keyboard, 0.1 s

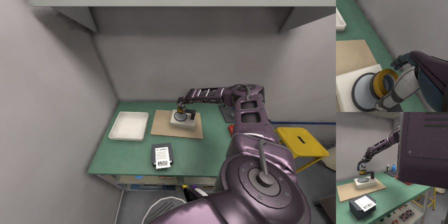R 92 560 563, 0 100 1, -36 0 93, 78, tips 12 -8 103, 20 82 106, 5 82 106, -8 34 55, -18 33 50. Base. Head -33 47. Camera 715, 0 73 68, 100 0 0

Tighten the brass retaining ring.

> s1 x4 thumb -1 2 0
